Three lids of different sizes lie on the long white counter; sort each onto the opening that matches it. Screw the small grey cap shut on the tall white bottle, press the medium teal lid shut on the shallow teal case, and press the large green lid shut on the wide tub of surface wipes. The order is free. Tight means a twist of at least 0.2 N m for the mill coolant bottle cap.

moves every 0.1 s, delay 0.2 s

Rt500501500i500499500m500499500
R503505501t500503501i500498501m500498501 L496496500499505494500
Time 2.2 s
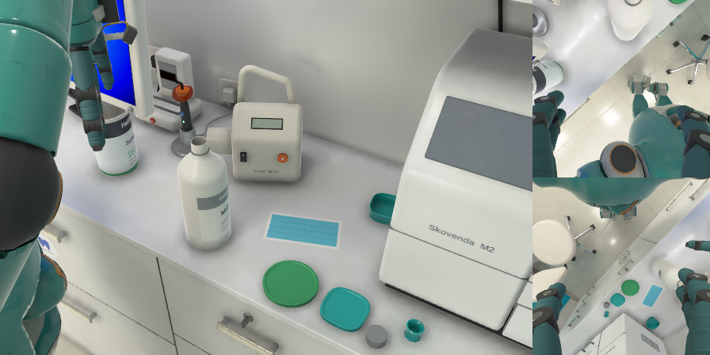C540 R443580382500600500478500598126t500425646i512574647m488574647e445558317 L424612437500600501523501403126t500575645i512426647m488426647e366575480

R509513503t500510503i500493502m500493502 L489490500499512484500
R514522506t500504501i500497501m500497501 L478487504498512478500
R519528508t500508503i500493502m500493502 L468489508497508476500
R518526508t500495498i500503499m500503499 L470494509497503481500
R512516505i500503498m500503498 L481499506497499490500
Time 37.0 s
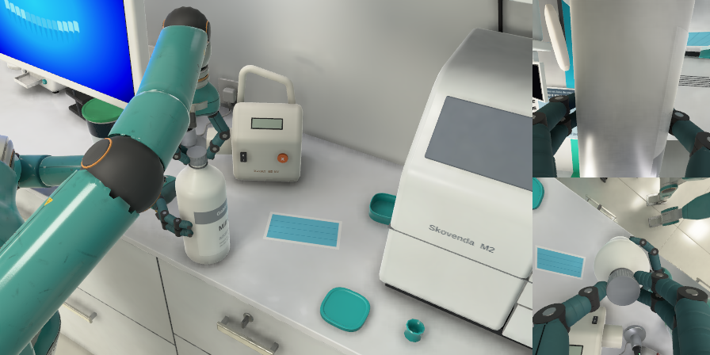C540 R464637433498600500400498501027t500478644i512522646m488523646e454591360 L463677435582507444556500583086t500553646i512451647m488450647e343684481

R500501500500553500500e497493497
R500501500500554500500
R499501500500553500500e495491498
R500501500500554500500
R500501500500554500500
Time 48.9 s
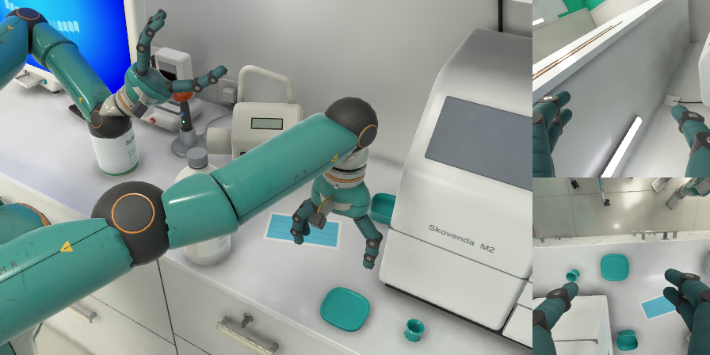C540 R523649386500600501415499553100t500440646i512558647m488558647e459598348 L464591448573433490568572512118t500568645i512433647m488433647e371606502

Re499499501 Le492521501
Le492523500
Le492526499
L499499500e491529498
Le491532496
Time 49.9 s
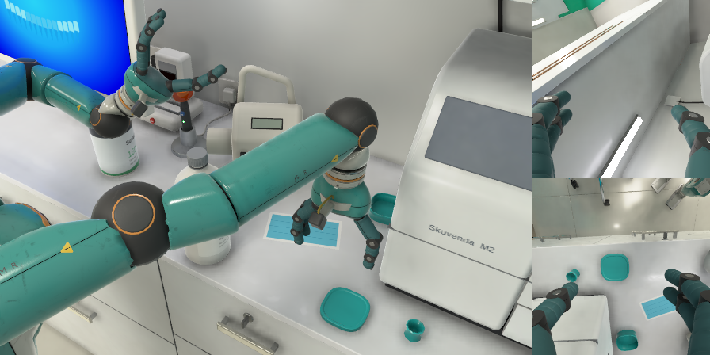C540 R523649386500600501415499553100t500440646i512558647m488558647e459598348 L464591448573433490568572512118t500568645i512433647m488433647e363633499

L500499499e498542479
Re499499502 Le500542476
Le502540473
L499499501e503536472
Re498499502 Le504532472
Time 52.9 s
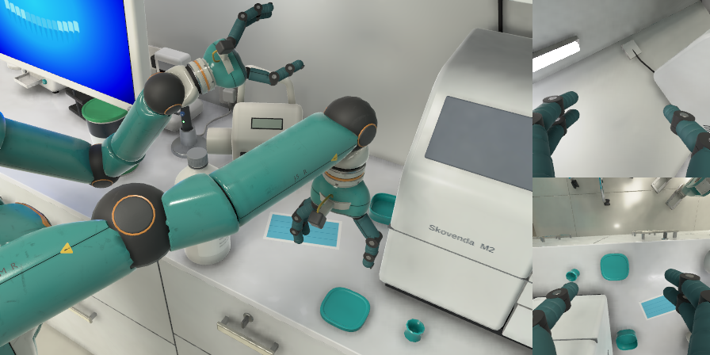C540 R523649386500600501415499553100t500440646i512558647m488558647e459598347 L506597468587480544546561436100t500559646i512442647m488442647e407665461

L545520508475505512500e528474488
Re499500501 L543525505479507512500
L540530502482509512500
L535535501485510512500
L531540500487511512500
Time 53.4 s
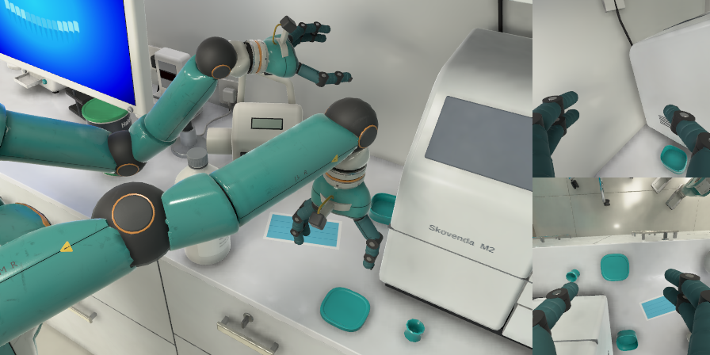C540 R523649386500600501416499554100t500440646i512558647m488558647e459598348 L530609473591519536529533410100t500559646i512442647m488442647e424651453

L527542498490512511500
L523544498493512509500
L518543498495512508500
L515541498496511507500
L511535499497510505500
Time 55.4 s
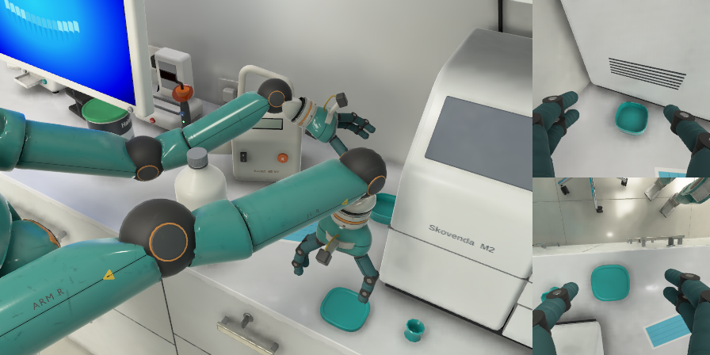C540 R523671386490599498416492554100t500440646i512558647m488558647e463607351 L550660470586551493486510402100t500559646i512442647m488442647e433654452

hold
hold
R501501501
Re509524486
R501501500500500499500e509525485
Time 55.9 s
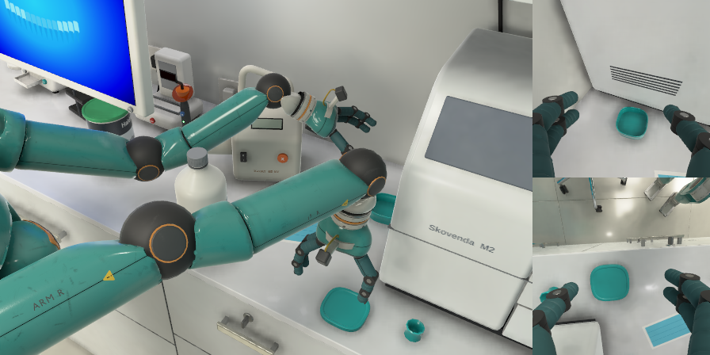C540 R523670387490599499416492554100t500440646i512558647m488558647e463608351 L550657470586550493486511402100t500559646i512442647m488442647e434654452

R502501500e505519489
R501499502501500498500e505518489
R501499502502500496500e506522486
R503496502503499494500
R503496502504500493500
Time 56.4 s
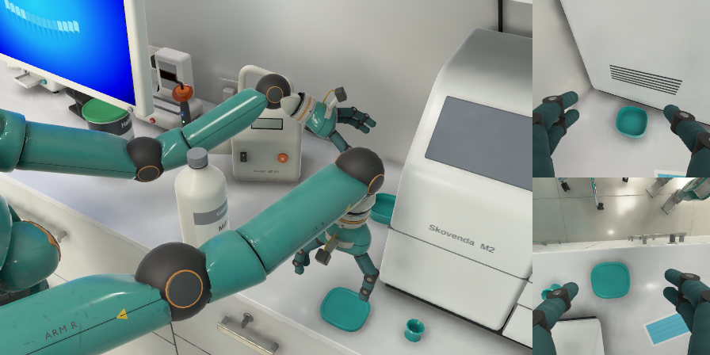C540 R524670387493600500416494554100t500440646i512558647m488558647e467619345 L550657470586550493486511402100t500559646i512442647m488442647e434654452

R503495503504500492500
R504493503504500491500
R504493503504500492500
R503494502503500493500
R502496502502499496500
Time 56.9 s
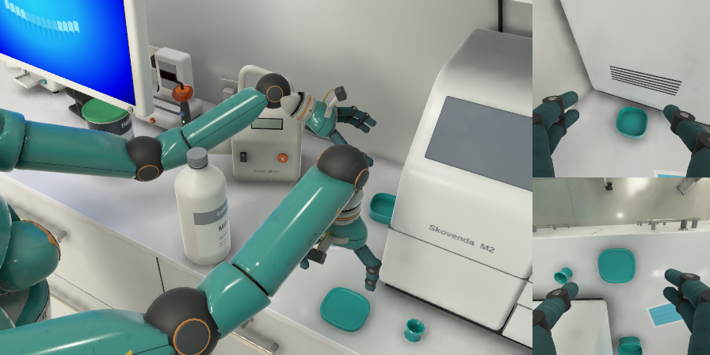C540 R526667389508599507415503553100t500440646i512558647m488558647e469631337 L550657470586550493486511402100t500559646i512442647m488442647e434654452

R501499501
R500500500500500500500
hold
hold
R500501500 Le498499506
Le496498512
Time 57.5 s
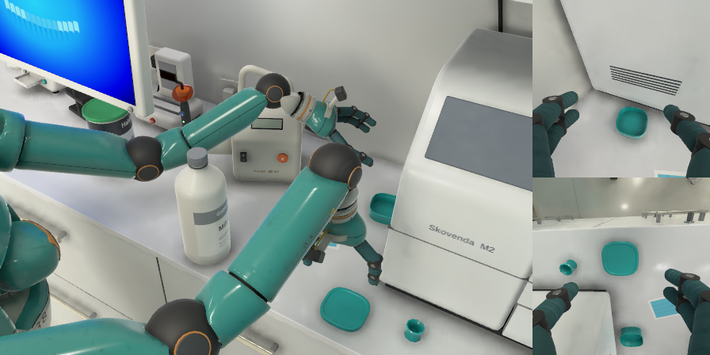C540 R527665389514599509415507553100t500440646i512558647m488558647e470633334 L550657470586550493486511402100t500559646i512442647m488442647e434654452

L500501500e495497514
Le495496513
hold
hold
hold
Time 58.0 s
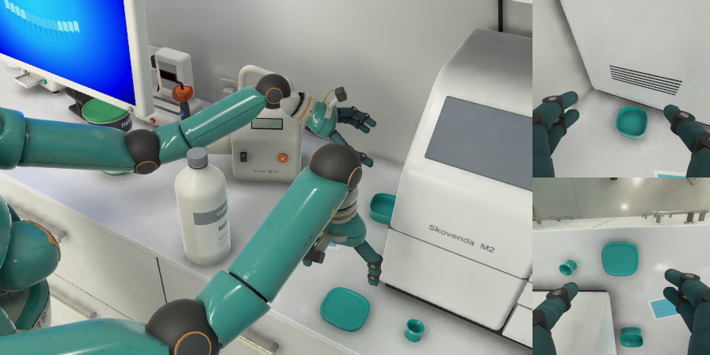C540 R527665389513599509415506553100t500440646i512558647m488558647e470634334 L550657470587550493486511402100t500559646i512442647m488442647e432653457

hold
hold
hold
Re504494493
Re507489488
Re507487487
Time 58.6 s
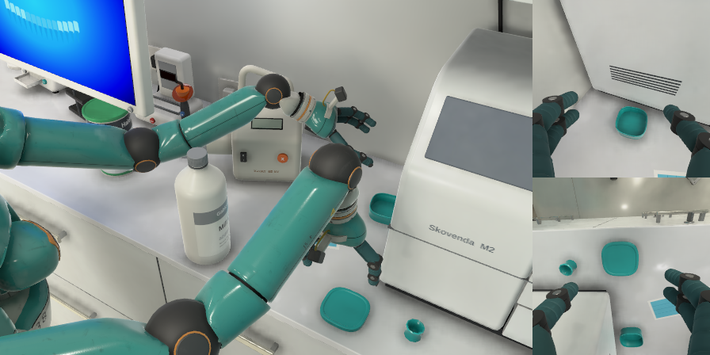C540 R527665389513599509415506553100t500440646i512558647m488558647e470633334 L550657470587550493486511402100t500559646i512442647m488442647e431653458

Re506486489
Re506485489
Re505484490
Re504484491
Re504483492 L500500500
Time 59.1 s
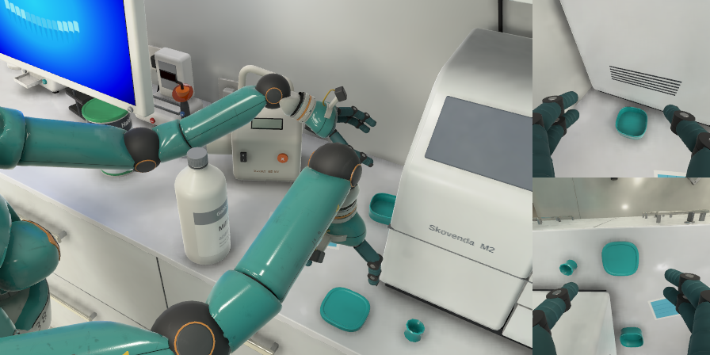C540 R527665389514599509415507553100t500440646i512558647m488558647e473626328 L550657470587550493486511402100t500559646i512442647m488442647e432653458

Re503483493
Re502482494
Re501480496
Re501481497
Re500481498
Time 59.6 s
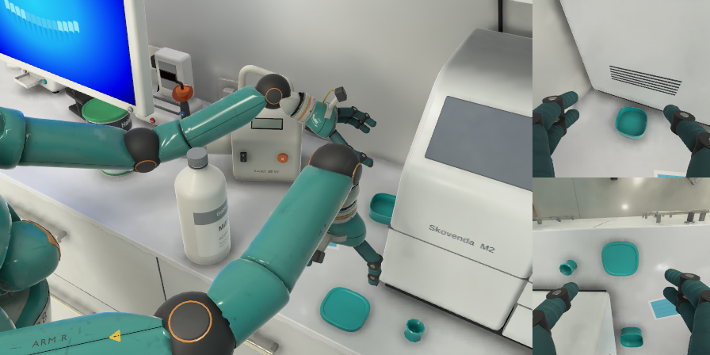C540 R527665389514599509415507553100t500440646i512558647m488558647e475617324 L550657470587550493486511402100t500559646i512442647m488442647e431653458

Re500484499
hold
R500501499
hold
hold
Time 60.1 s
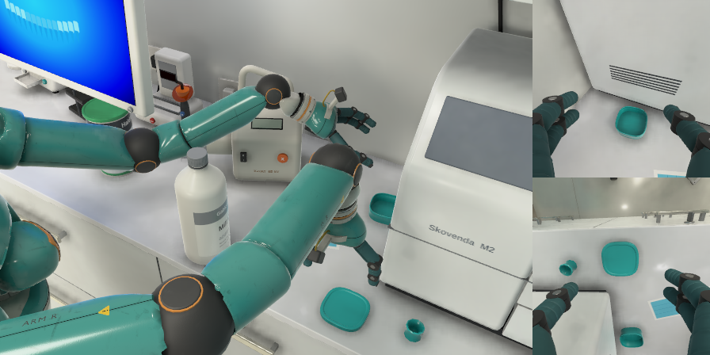C540 R527665389514599509415507553100t500440646i512558647m488558647e475609323 L550657470586550493486511402100t500559646i512442647m488442647e432653458

hold
R500506501500500501500e502511500 L500507500500500501500
R499518501500500502500e507535499 L500520500500500502500e503518497
R499527500e512553497 L500529500e506533496
R501522500e512552496 L501521500e507537497
R501510500e510541498 L500508501e508530498
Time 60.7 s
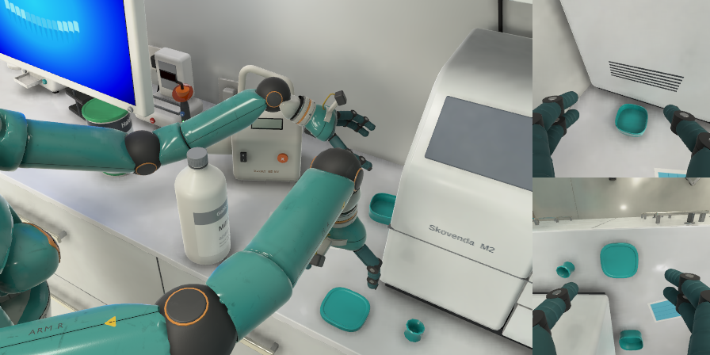C540 R527669389512599509415505553100t500440646i512558647m488558647e476616323 L550662470586551493486511402100t500559646i512442647m488442647e432656457

R500498500500500498500e505527501 L499495501500500498500e507517497
R500493500500500498500e500511502 L500490500500500498500e504504496
R500496501e498502502
L500502500
R500503500
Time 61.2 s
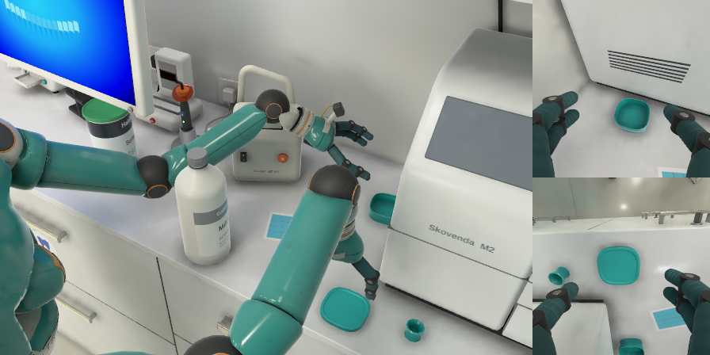C540 R527674389513599510415506553100t500440646i512558647m488558647e480635322 L550665470586550493486511402100t500559646i512442647m488442647e435669455

hold
R500505499e500507500 L500506500
R500515499e502522502 L500517500500500501500e502516497
R499523500500500501500e504533503 L500524500e504527496
R500521501e506534503 L500521500e506530497
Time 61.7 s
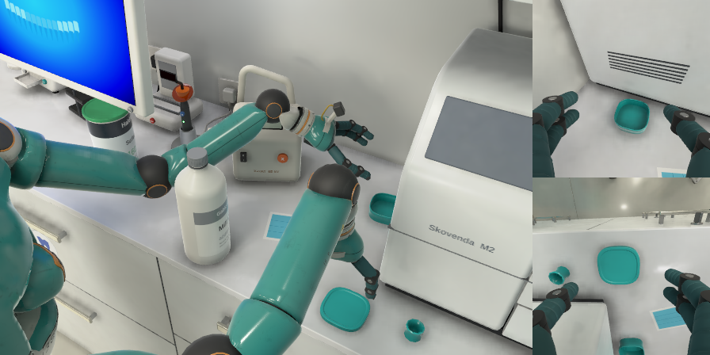C540 R527675389513599510415506553100t500440646i512558647m488558647e480636323 L550666470586550493486511402100t500559646i512442647m488442647e435669455

R500509501500500499500e505524503 L500508501e506522498
R500501500e502513502 L500499500500500499500e504510498
R500496500500500499500e500503502 L500494500
L500498500
L500502500500500500500
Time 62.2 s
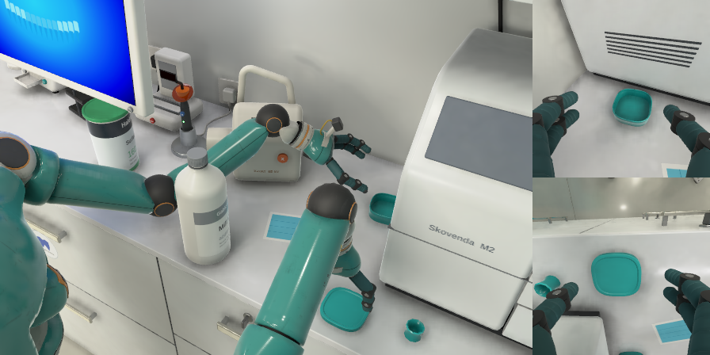C540 R527683389513599509415506553100t500440646i512558647m488558647e482650324 L550675470586550493485511402100t500559646i512442647m488442647e438681454

hold
hold
R500501500 Le497499507
L500501499e493497518
Le490494524
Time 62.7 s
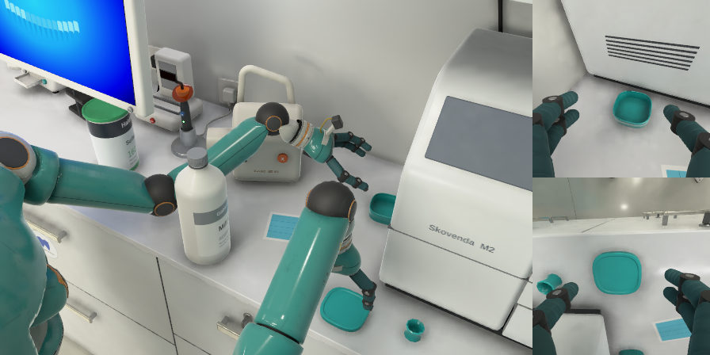C540 R527682389513599509415506553100t500440646i512558647m488558647e482650324 L550674470586550493486511402100t500559646i512442647m488442647e438681454

L500502500e490492525
Le491489525
L499502499e491488524
Le492486523
L500501500e493484521
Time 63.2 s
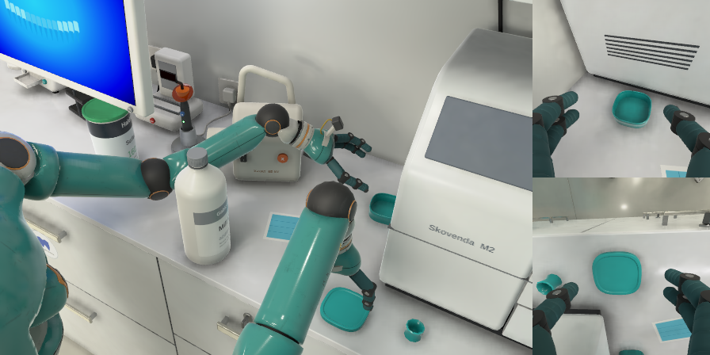C540 R527682389513599509415506553100t500440646i512558647m488558647e482650324 L550674470586550493486511402100t500559646i512442647m488442647e433677465

L500501500e494483520
Le496488513
hold
hold
hold
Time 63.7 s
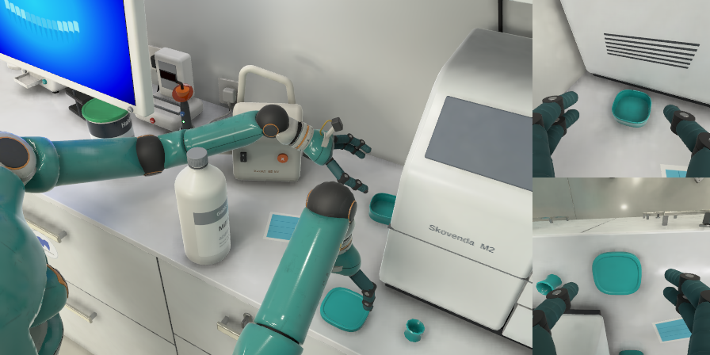C540 R527682389513599509415506553100t500440646i512558647m488558647e482651324 L550674470587550494486511402100t500559646i512442647m488442647e430669476

R506507503498500503500 L506507497t500501500i500499500m500499500
R512513507496500507500 L512513495500500501500
R513516507495500509500 L515516494
R511516506495501508500 L516516494
R508517504497501505500 L516518492
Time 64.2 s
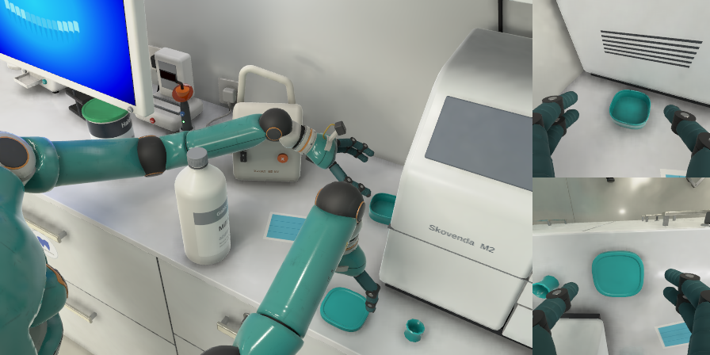C540 R530685391508599506415503553100t500440646i512558647m488558647e481648330 L553677469586550493486511402101t500560646i512442647m488442647e431669474

R505517502498500502500 L517520492500500500500
R504518501 L517522493
R502515501500500500500 L515520494
R501512500 L512518496
R500509500 L508516497
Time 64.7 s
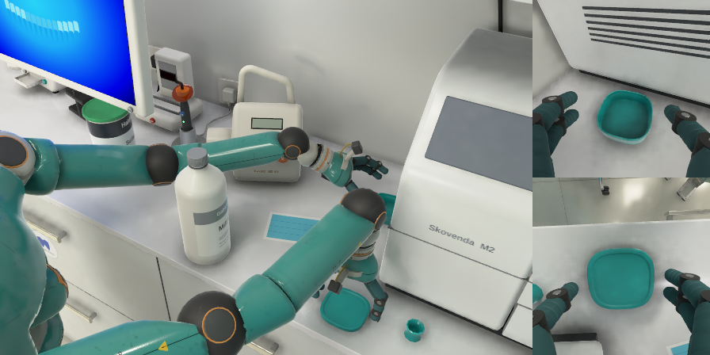C540 R533695393499600501415498553100t500440646i512558647m488558647e477642344 L562688465586551493486511402101t500560646i512442647m488441647e438669465

R500506500 L505513498
R500504500 L503510499
L502507501
hold
hold
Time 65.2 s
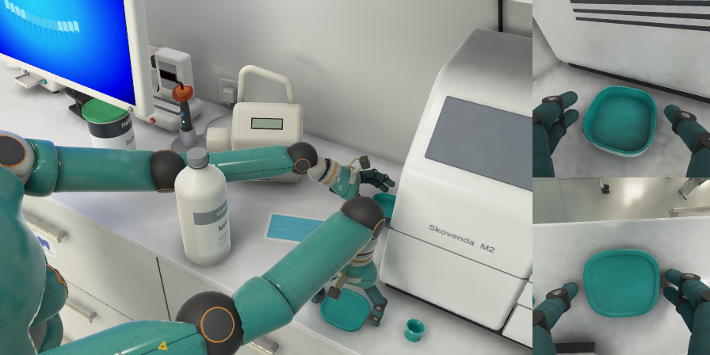C540 R533698393499600501415499553101t500440645i512558647m488558647e476643344 L566696464586551493486511402101t500560646i512442647m488441647e442669460

hold
Rt500509500i500493500m500493500
Rt500513500i500488500m500488500
Rm500488500
Rt500510500i500495500m500495500
Rt500500501i500497500m500497500
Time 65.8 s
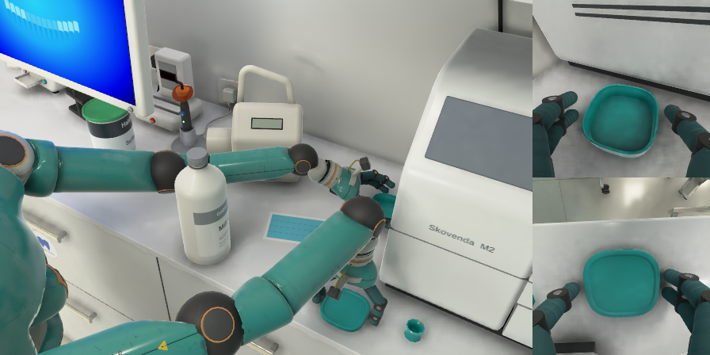C540 R533698393499600501415499553093t500444645i512554646m488554647e476643344 L566696464586551493486511402101t500560646i512442647m488441647e442669459

Rt500514501i500486500m500487500
Rt500527499i500476499m500476499
Rt500534496i500473498m500473498
Rt500536495i500471497m500471497
Rt500538493i500471496m500471496
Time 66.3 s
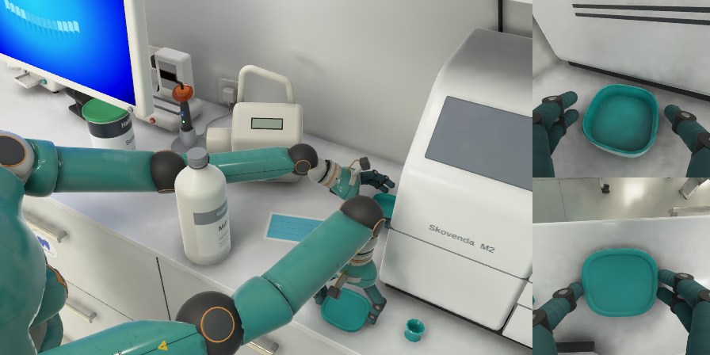C540 R533698393499600501415499553084t500447646i512549646m488548646e476643344 L566696464586551493486511402101t500560646i512442647m488441647e442669459

hold
Rt500537494
hold
Rt500535495i500471497 Lt500492500i500507500m500507500
Lt500487500i500511500m500512500
Li500511500m500512500
Rt500534495i500472497m500472497 Li500510500m500505500
Lt500504500i500505500m500499500
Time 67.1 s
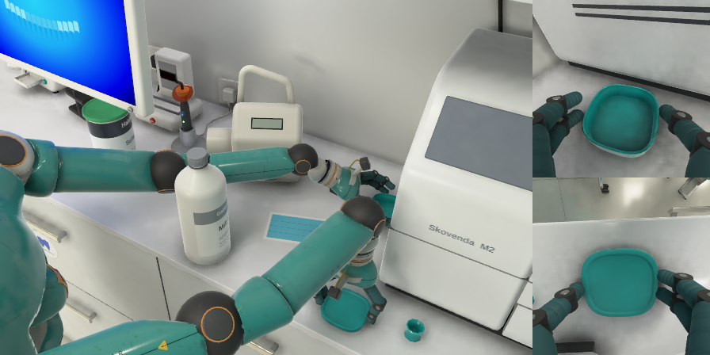C540 R533698393499600501415498553083t500448645i512549646m488548646e476643344 L566696464586551493486511402085t500551646i512449647m488449647e442669459

Lt500506500i500500499m500501500
Lt500501500i500501500m500505500
Lt500492500i500507500m500511500
Lt500495500i500502500m500502500
Lm500501500
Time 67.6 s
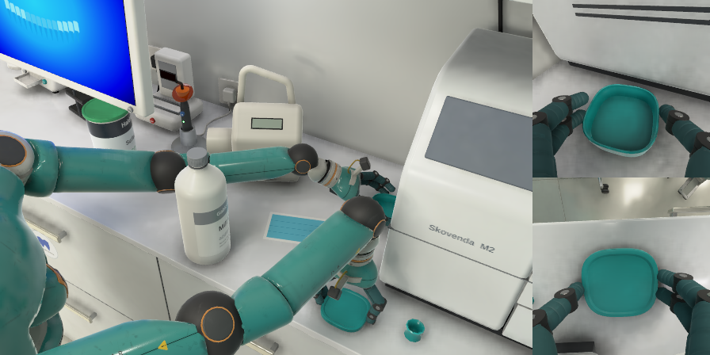C540 R533698393499600501415498553083t500448645i512549646m488548646e476643344 L566696464586551493486511402081t500553646i512455646m488453647e442669459

Lt500494500i500501500m500504500
Lt500490500i500505500m500509500
Lt500489500i500507500m500510500
Lt500489500i500507500m500512500
Lt500489499m500513499
Li500504499m500514499
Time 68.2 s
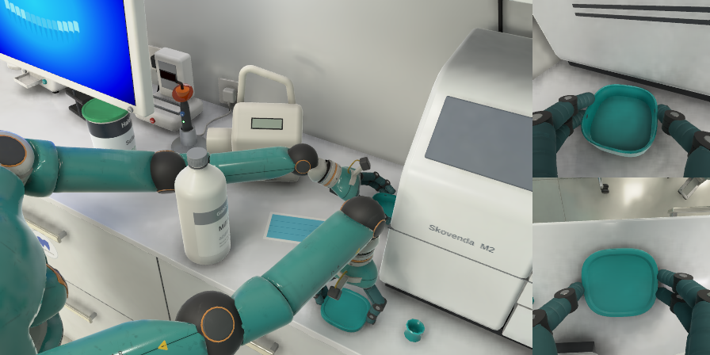C540 R533698393499600501415498553083t500448645i512549646m488548646e476643344 L566696464586551493486511402073t500548646i512463646m488453647e442669459

Li500502499m500512499
R500501499 L499499498500502500500t500493500i500499500m500511500
R500495499 L495495493500506500500t500495500i500497501m500510500
R500489499500499500500 L490492489500511500500t500496500i500496501m500509500
R498483499502495499500 L485492484500515500500t500496500i500497500m500508500
R496483497503491498500 L482495480500518500500t500495500i500499500m500511500
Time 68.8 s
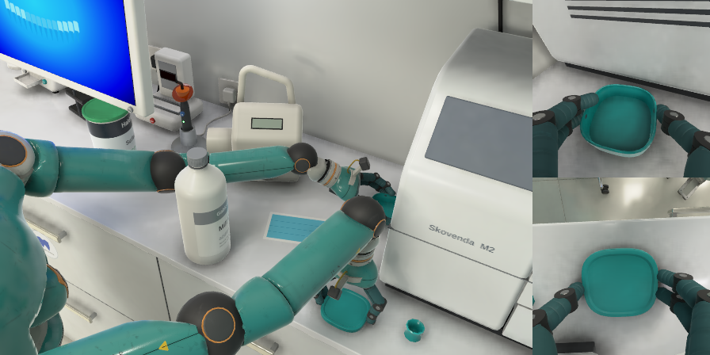C540 R533698393499600501415498553083t500448645i512549646m488548646e477643344 L565696463586551490482511402071t500547645i512465646m488452646e441669460

R495486494504489499500 L481498477500519500500t500493500i500501500m500513500
R493488494504488499500 L481500476500518500500t500491500i500503500m500514500
R490490492504488499500 L482500475500518500500t500490500
R489492491504490499500 L482500475500519500500t500491500m500511500
R491495491503493499500 L483500473500519500500t500492500i500500499m500510500
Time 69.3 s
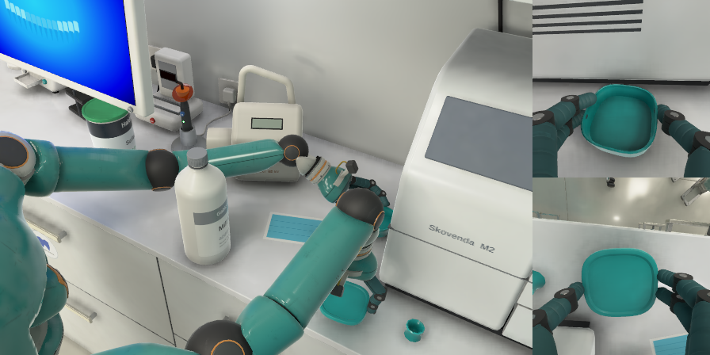C540 R531689391501600507408498538083t500448645i512549646m488548646e480646333 L556693451578551464452511413072t500548645i512464647m488453647e437672465

R494498494501495500500 L482501474500518500500t500494500i500499500m500510500
R497499498 L482500475500518500500i500498500m500509500
L481500476500518500500
R500500500 L480500477500518500500m500510500
L479500478500519500500t500493500m500513500
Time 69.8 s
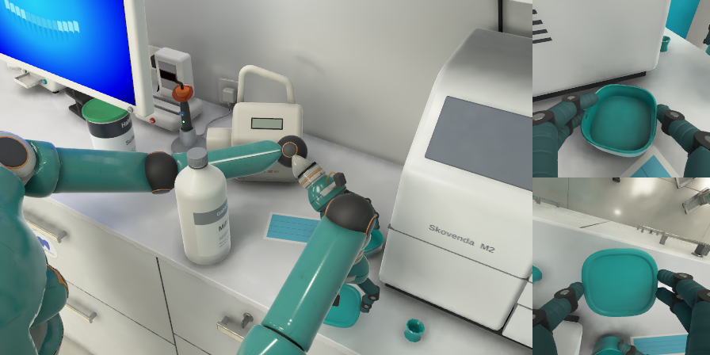C540 R527686387501599511404498526083t500448645i512549646m488548646e482650325 L546693436561551439425511434072t500548646i512465646m488452647e437673464

L478500480500519500500t500492500i500501500
L476501483500518501500
L475501485500518501500m500511500
L474501487500518500500
L473501490500518500500m500510500
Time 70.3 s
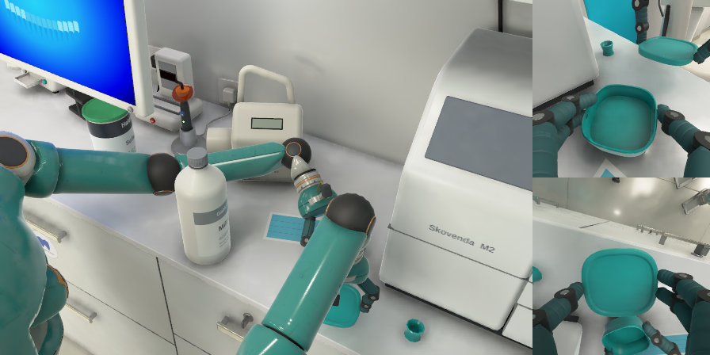C540 R527686387501599511404498526083t500448645i512549646m488548646e482650325 L533693423537551422408511464072t500548646i512465646m488453647e439672462

L474502493500517500500
L477503495500515500500t500493500e501497502
L480504497500512501500m500511500e499498503
L483505499500510501500e499500501
L486506499500507500500e499502499
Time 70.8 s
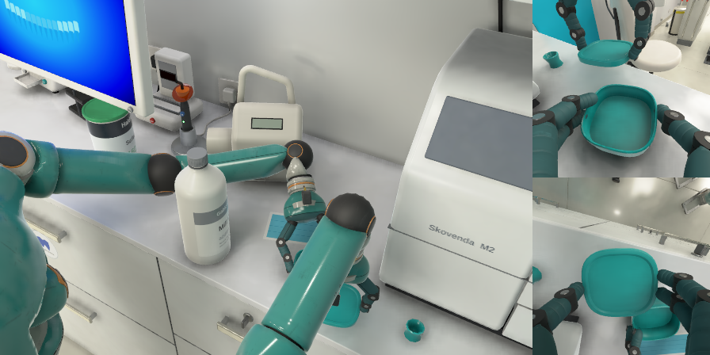C540 R527686387501599511404498526083t500448645i512549646m488548646e482650325 L519694417511550414401512495072t500548646i512465646m488452647e439672461

L490506499500505500500e498503499
L494504499500503500500
hold
hold
hold
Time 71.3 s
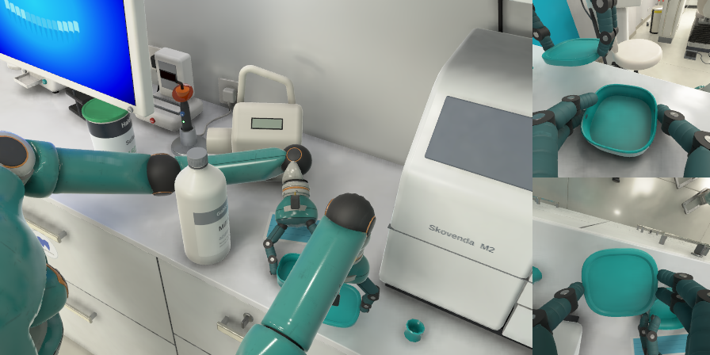C540 R527686387501599511404498527083t500448645i512549646m488548646e482650325 L512696417500550414401511507072t500547646i512465646m488452647e438673462

L501501501t500496500m500506500
L502500501t500499500m500501500
L502500501t500501500i500498500m500499500
Lt500503500i500497500m500497500
Lt500504500i500495500m500496500
Lt500507500i500489500m500493500
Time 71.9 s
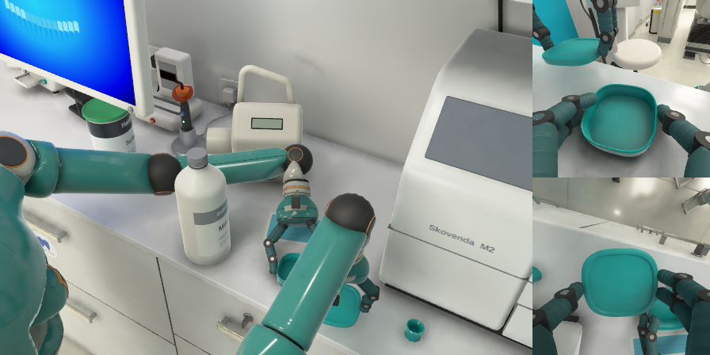C540 R527686387501599511404498527083t500448645i512549646m488548646e482650325 L512696417499550414401511507074t500549646i512464646m488451647e439672461

L500500500t500513500i500478500m500487500
L500499500t500509500m500491500
L500492500m500497500
L501483500
L506477501500496500500i500498500
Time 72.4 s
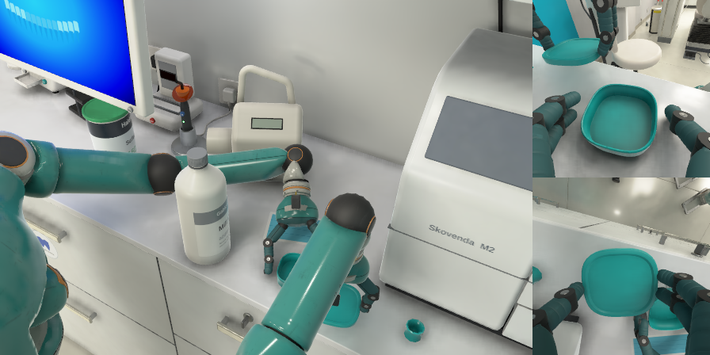C540 R527686387501599511404498527083t500448645i512549646m488548646e482650325 L512696417500550414401511507103t500561646i512443647m488439647e439672461

L513476501500492500500
L521482503500487500500
R499500500 L527489505500483500500
R494501503 L530494507500482500500
R488502506 L530496508500482500500
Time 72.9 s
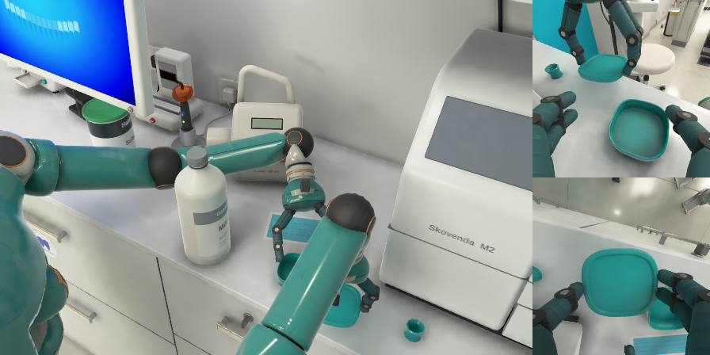C540 R527686387501599511404498527083t500448645i512549646m488548646e482650325 L520685418513551415401511492104t500561646i512440647m488440647e440669463

R482503508 L529497511500481500500
R478503510e500504495 L528498513500481500500
R476502512e502497494 L527499516500481500500
R476502512e501495493 L526500517500481499500
R477502511e500499498 L524500518500482499500
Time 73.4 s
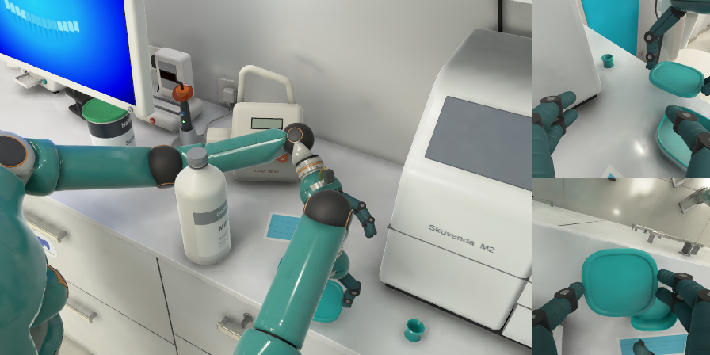C540 R518688391501599511404499527083t500448645i512549646m488548646e482653324 L537683425541551424410511459104t500561646i512440647m488440647e440668463

R480502510e499503500 L522500518500483500500
R485503508e499502501 L517500515500486500500
R490501505e500499499 L512500511500490500500
R494500503e500498499 L506500506500494500500
hold
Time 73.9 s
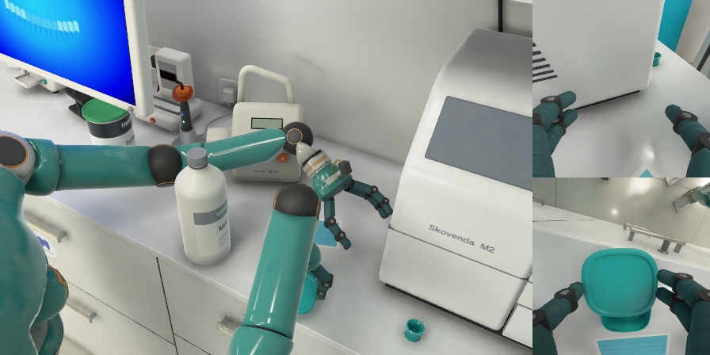C540 R508689397501599511404498527083t500448645i512549646m488548646e482652323 L548683434561551440426511434104t500561646i512440647m488440647e440668464

R500500500 L500500500
hold
R501500501
R503499510500503500500
R505499520501505500500
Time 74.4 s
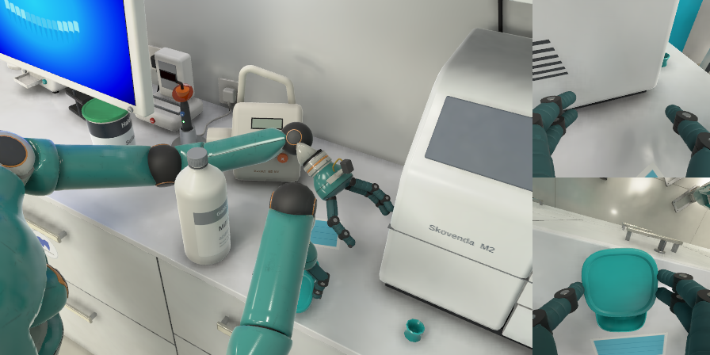C540 R507689397501599511404498527083t500448645i512549646m488548646e482652323 L549683436564551442428511431104t500561646i512440647m488440647e440668464

R507500527
R509501527500501499500
R508504522
R505507516
R503505511
